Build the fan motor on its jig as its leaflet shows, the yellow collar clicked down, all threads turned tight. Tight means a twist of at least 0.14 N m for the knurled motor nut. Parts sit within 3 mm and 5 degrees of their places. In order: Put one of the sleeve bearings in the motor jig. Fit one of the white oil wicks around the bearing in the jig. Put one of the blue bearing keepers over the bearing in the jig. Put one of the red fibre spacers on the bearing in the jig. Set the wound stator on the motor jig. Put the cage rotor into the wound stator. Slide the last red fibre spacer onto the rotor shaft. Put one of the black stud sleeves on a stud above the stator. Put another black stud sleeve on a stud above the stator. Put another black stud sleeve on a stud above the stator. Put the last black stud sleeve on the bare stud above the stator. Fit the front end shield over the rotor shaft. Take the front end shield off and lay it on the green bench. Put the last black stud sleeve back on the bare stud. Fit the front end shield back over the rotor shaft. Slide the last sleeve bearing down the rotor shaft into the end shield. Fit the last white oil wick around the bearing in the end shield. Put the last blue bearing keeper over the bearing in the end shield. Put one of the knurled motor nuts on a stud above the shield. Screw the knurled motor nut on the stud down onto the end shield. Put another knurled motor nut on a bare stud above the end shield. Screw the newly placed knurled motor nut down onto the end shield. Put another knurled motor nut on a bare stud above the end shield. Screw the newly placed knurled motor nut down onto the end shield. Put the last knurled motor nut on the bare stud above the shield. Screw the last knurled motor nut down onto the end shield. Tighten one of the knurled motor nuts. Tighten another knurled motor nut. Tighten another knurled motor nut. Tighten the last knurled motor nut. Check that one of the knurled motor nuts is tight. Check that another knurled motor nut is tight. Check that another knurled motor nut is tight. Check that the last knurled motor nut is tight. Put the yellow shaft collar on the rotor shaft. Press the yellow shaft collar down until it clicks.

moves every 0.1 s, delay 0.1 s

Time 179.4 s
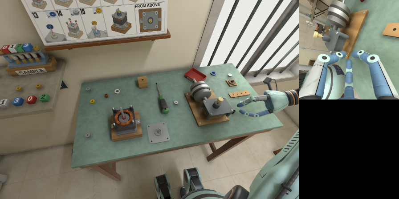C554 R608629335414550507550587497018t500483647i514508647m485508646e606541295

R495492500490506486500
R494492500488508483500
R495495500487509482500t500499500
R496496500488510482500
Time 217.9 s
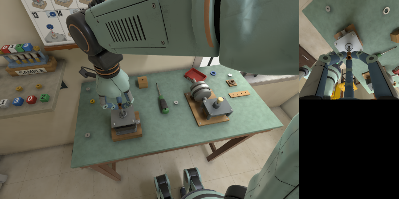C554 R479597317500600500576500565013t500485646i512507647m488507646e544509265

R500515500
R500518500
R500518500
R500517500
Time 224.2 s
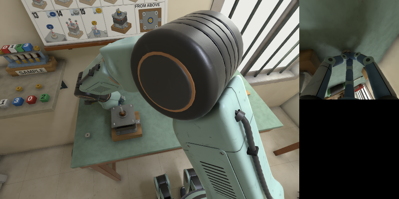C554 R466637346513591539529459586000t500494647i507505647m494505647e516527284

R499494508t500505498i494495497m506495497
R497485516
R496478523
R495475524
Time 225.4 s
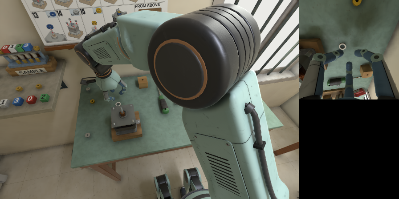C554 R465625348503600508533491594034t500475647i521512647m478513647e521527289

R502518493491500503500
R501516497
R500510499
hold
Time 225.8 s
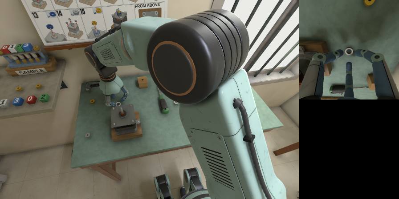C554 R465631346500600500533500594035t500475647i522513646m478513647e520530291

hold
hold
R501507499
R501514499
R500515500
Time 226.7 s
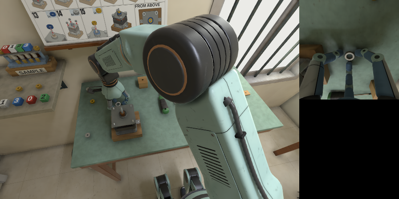C554 R465638346500600500533500594035t500475647i522513646m478513647e519532293

hold
Rt500505500i496498500m504498500
hold
Rm504497500
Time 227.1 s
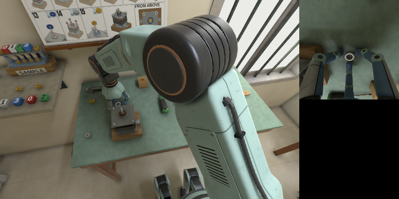C554 R465638346500600500533500594031t500477647i520511646m480512647e519532293

Rt500506500i496498500m504497500
Ri496498500m504497500
Rt500506500i496498500m505498500
Rt500506500i501500500m501500500
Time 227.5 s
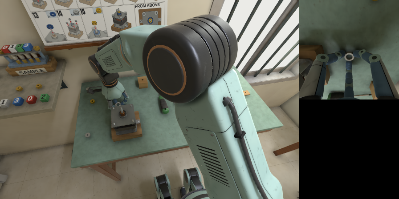C554 R465638346500600500533500594023t500481647i517510647m483509647e519532293

Rt500503499i497499499m503499499
Rt500503498i496498498m504498498
hold
R500502501
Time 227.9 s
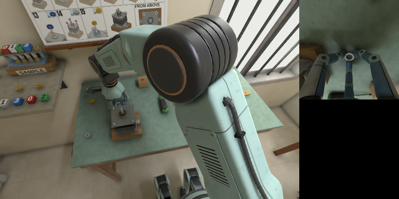C554 R465638346500600500533500594022t500481647i517510646m483509647e519532293

R500498500
R500492500
R500485500
R500485500
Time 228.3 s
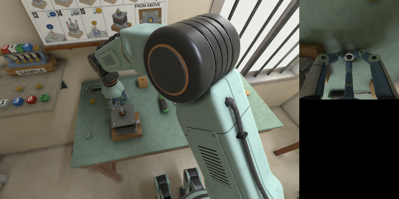C554 R465635346500600500533500594022t500482647i516510646m484509647e520531292

R500492500
hold
hold
R501490498
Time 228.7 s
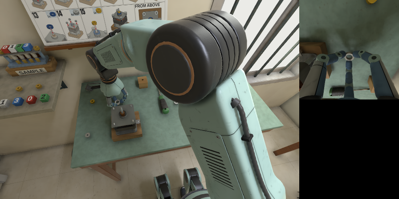C554 R465633346500600500533500594022t500482647i516510646m484509647e520530291

R502479496
R505466489
R508456483501500500500
R510449478
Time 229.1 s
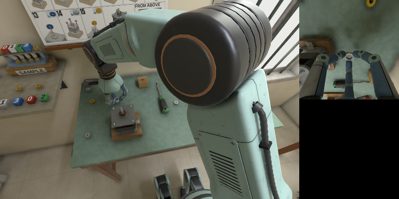C554 R468619342500600501533499594022t500482647i516510646m484509647e525523285

R512447475
R514451470499500500500
R516458465498500500500
R517471462
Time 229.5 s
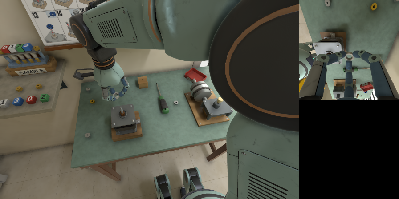C554 R473598329499600501533499595022t500482647i516510646m484509647e537513272

R515486464499500499500
R511500474
R506511485
R503518494
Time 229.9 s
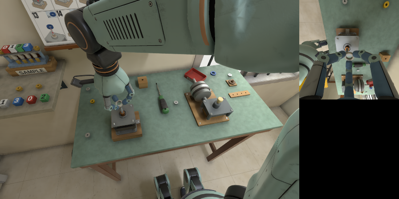C554 R478597317500600501533499595022t500482647i516510646m484509647e544509265

R501520498
R500514500
hold
hold
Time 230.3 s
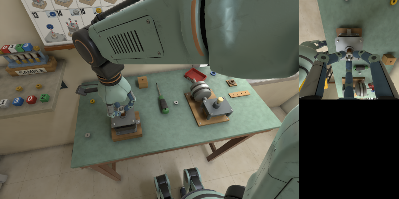C554 R479603317500600500533500595022t500482647i516510646m484509647e543510266

hold
R500504500
R500507499
R500507499
R500506500
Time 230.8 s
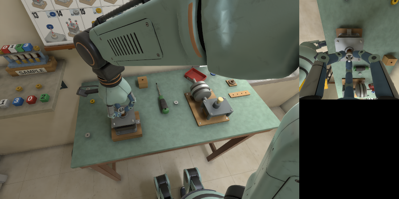C554 R479605316500600500533500595022t500482647i516510646m484509647e542510267

R500505501
R500504500
R500506500
R500509500
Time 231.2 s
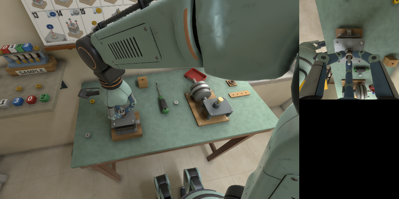C554 R479607317500600500533500595022t500482647i516510646m484509647e541510267

R500508500
R500505500
R500503500
Rt500501499i498499499m503500499
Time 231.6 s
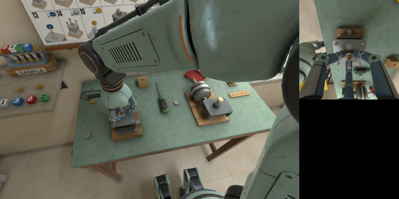C554 R479609317500600500533500595021t500482647i516510646m484509646e541510268

Rt500501500i499500500m501500500
R500502499t500499500i501501500m499501500
Rt500497500i503502500m497502501
Rt500496500i503502500m495502501
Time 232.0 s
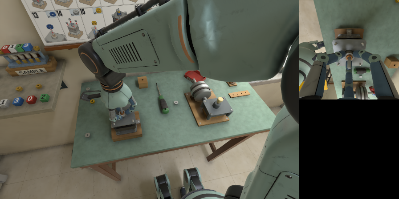C554 R479609317500600500533500595023t500480647i518510647m484509646e541510268

R500501500
Rt500498500i502501500
Rt500499500i501500500m499501500
hold
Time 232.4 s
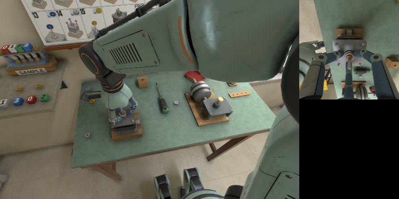C554 R479610317500600500533500595032t500476647i521512647m479512647e541510268

Rm500501500
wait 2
R500494500
R500489500t500506500i495498500m504498500
R500491500
Ri495498500m505498500
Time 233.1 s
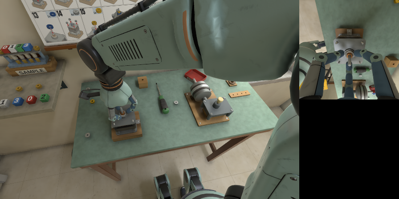C554 R479606317500600500533500595025t500481647i518510647m482510647e542510267

Rt500503499i497498499m503498499
Rt500503499i497498499m503498499
R500503500t500501500i499499500m501499500
R500505500
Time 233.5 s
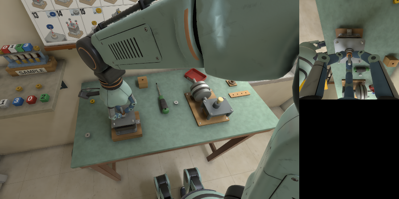C554 R479607317500600500533500595018t500484646i514508646m485509646e542510267

R500506500
R500505500t500499500
R500503500
Rt500496500i503502500m497502500
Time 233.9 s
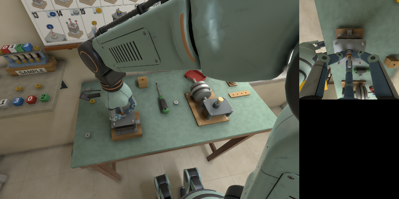C554 R479609317500600500533500595019t500483646i515508646m485509647e541510268

R500500500t500496500
R500499500t500494500i507504500m494504500
R500497500
R500496500i503502500m497502500
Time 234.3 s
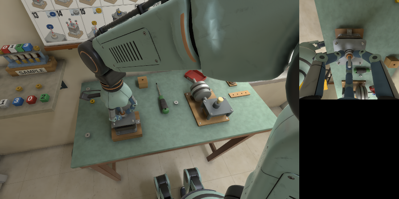C554 R479608316500600500533500595030t500477647i520512646m480512646e541510267

hold
hold
hold
R500498500
R500495500t500505500i496498500m504497500
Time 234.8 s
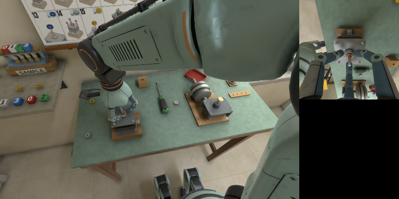C554 R479607317500600500533500595032t500476647i521512646m479512646e542510267

hold
Rt500505500i496498500
Rt500503500i496498500m504498500
Rt500502499i498498499m503499499
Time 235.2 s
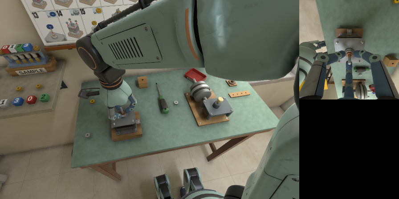C554 R479606317500600500533500595022t500482647i517510646m483509647e542510267

Rt500501500i498499500m502499500
Rt500502499i498499499m502499499
R500503500t500499500i501500500m499500500
R500506500t500501499i498499499m502499499
R500507500t500501500
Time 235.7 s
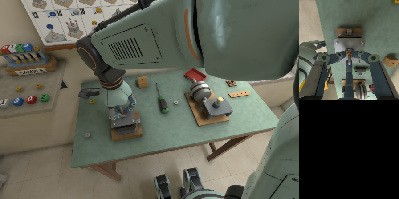C554 R479607316500600500533500595019t500483646i515509646m485509646e542510267

R500505500
R500503500
hold
R500500500t500499500i501500500m500500501
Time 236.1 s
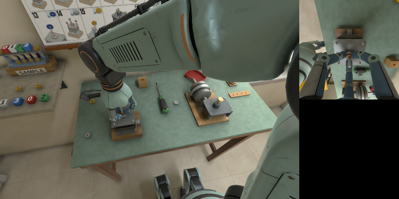C554 R479608317500600500533500595016t500484646i514508645m486508645e541510267

R500499500t500494500i505502501m495503501
R500498500t500492501i507504502m493504501
R500497500
hold
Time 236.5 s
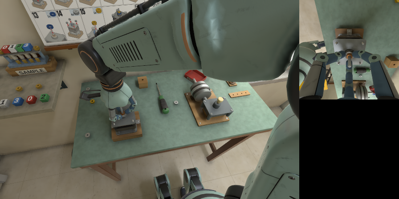C554 R479608316500600500533500595027t500478646i518510646m482510646e542510267

hold
hold
R500497500
R500496500t500505500i495497500m504498500
R500497500
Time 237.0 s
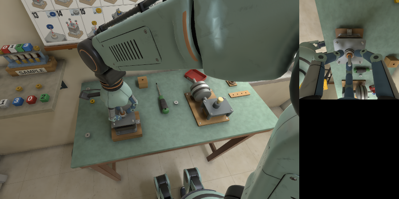C554 R479607317500600500533500595031t500476647i520512647m480512646e542510267

Rt500506500m504498500
Rt500502499i497498498m502499499
Rt500503499i496498498m503498499
R500503500t500501500i499500500m502499500
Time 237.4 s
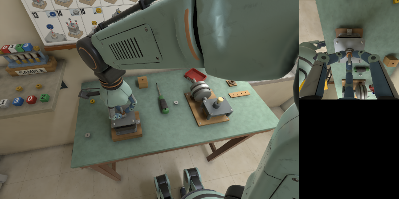C554 R479606317500600500533500595020t500482646i515509646m484510646e542510267

R500505500m501499501
R500506500
R500505500
R500503500
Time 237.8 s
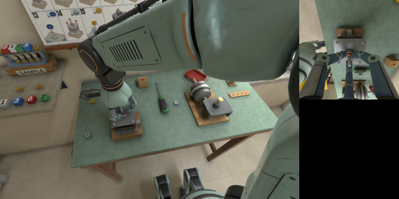C554 R479608317500600500533500595019t500483647i515509647m485509647e541510267

Rt500496500i503501500m497502500
R500500500i504501500
R500499500t500493500i507503500m494503500
R500497500i507504500
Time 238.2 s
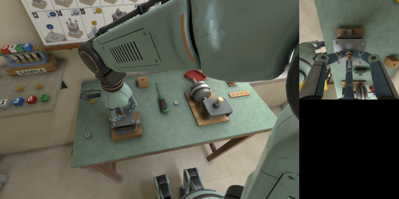C554 R479608317500600500533500595024t500480647i517510646m483510647e541510267

R500496500t500497500i503502500m497502500
Rm499501500
hold
hold
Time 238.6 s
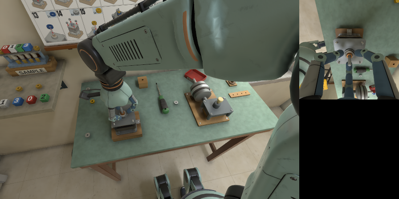C554 R479607317500600500533500595033t500476647i521512646m479512647e542510267

R500489500
R500478500
R500474500
R500477500
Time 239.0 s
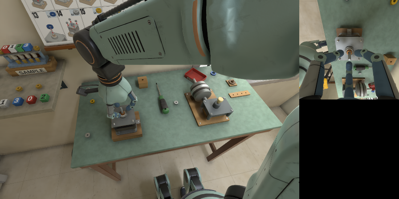C554 R479600317500600500533500595033t500476647i521512646m479512647e544509265

R500486500
hold
hold
hold
R500500500t500497501i502501501m497501501
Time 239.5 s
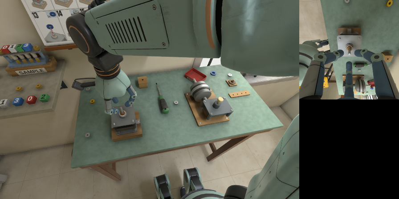C554 R479596316500600500533500595033t500476647i521512646m479512647e544509265

Rt500483504i514508504m486508504
Rt500466505i532519505m468519505
Rt500451500i543525500m457525500
Rt500461497i537522496m462522496
Rt500474495m477513494
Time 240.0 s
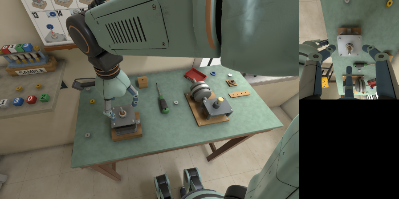C554 R479596316500600500533500595113t500435651i555532651m445532652e544509265

hold
hold
hold
hold
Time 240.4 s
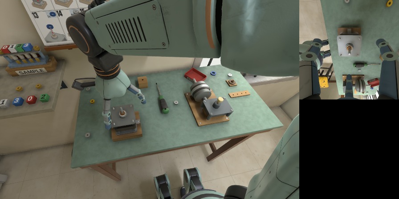C554 R479596316500600500533500595142t500418647i570541647m429541647e544509265

R502494502t500513500i490494500m510494500
R505489505t500512500
R513490511500499500500t500511499i491494499m510494499
R521494517t500506499i492495499m509495499
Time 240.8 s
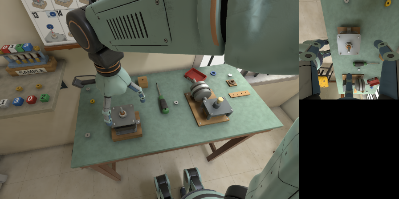C554 R481593318500600500532500595126t500429647i561535647m438535647e546509264

R529497523500498500500t500506500i491494500m510494500
R535499528500498500500t500505500i489494500m511494500
R539502531500498500500t500506500i489494500m511494500
R539504531500498499500t500507500i490494500m511494500
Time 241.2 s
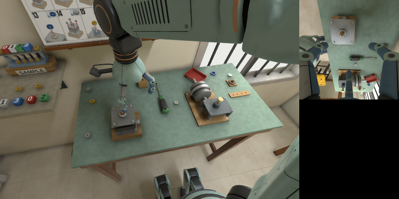C554 R494592329499600500530500595104t500436647i551529647m450529646e548508264

R539505531500497499500t500508500i489494500m511494500
R539506531t500509500i489494497m511494496
R539507531501498500500t500509500i490494493m510494492
R539508530501497500500t500509500i489494488m512493487
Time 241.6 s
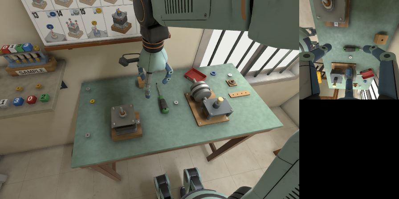C554 R511595342499600499527501596078t500446647i538522645m463521645e549509268

R539508530500497499500t500508500i490494489m510494490
R538509530500497499500t500512493i496498494m503498494
R539510530501497499500t500512490i497498497m503498498
R539510529501497499500t500512488i497499499
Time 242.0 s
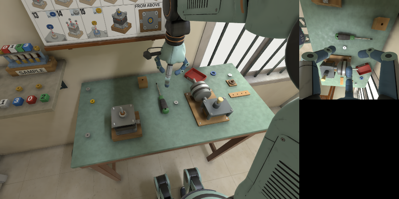C554 R528598355499600499522501598054t500459644i527516634m473516633e549512276

R540510529500497500500t500510492i501500500m501499499
R539511529500497500500t500510497i490494494m511494494
R539511529501497499500t500497502i499499499m501500499
R538512528501497499500t500499499m499501501
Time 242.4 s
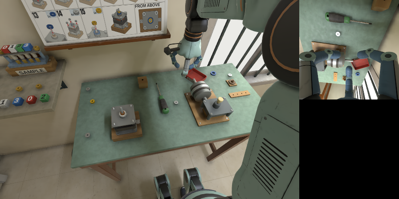C554 R545603368499600499517501598037t500472634i523513631m479512630e552517286

R539513528501497500500t500500498i503502502
R539514528500497500500t500504497i495497498m504497498
R540514528500496499500t500512494i483491490m516490490
R540515527501496499500t500501500i501501501m499500501
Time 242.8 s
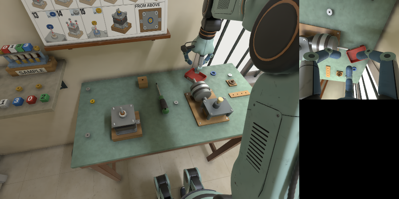C554 R562609381499600499513501599037t500471633i522512631m478513631e558526299

R540516526501496500500
R539518525501496500500t500495502
R539520525501496499500m495503502
R538521524500496499500
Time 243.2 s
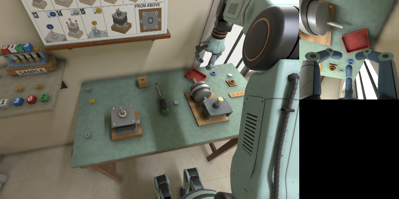C554 R579616392499600500506500600039t500472633i523514632m477513633e566537310

R537524522500496500500
R534527519501496500500
R526527513501496500500
R517526508
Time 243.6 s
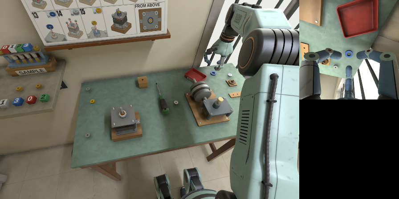C554 R595627401499600500500500600041t500472632i524514633m476514633e574551318

R509522504501499499500
R503517502
R500509500
R500503500500500500500
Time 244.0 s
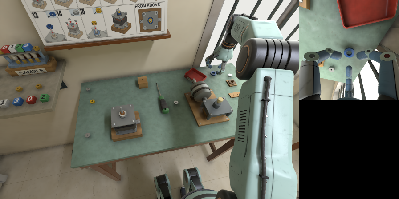C554 R598635402500600500498500600041t500472632i524514633m475514633e575555320

hold
hold
R499506499
R499513499
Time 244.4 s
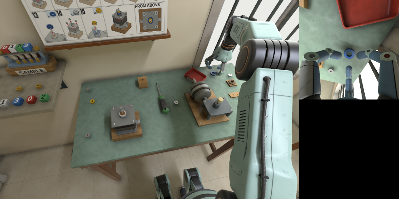C554 R598636402500600500498500600041t500472632i524514633m475514633e575555320

R500515499
R500513500
R500509500
R500507500
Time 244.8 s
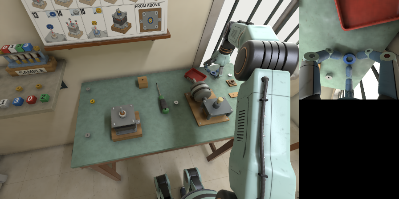C554 R598642402500600500498500600041t500472632i524514633m475514633e575557321

hold
hold
Rt500506500i496498500m504498500
hold
hold
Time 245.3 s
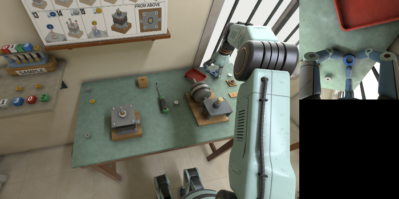C554 R598642402500600500498500600037t500474632i523513632m477513632e575557321

Rt500503500i496498500m504498500
Ri496498501m504498501
Rt500502501
Rt500499499i499499499m501500499
